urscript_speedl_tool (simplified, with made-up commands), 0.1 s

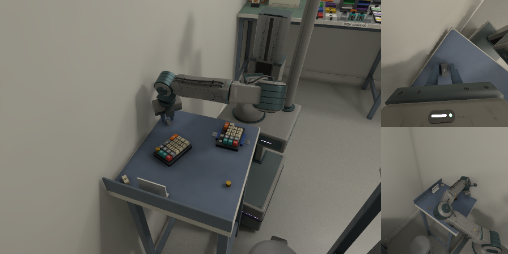R -126 688 838, -9 95 29, 94 -1 34, 27. Base. Camera 1563, -3 66 75, 100 4 0

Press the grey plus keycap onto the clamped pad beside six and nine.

speedl(in_tool([0.000, 0.000, 0.000, 0.00, 0.00, 0.00]), a=5)
rq_move(192)
set_base([0.000, 0.000, 0.00])
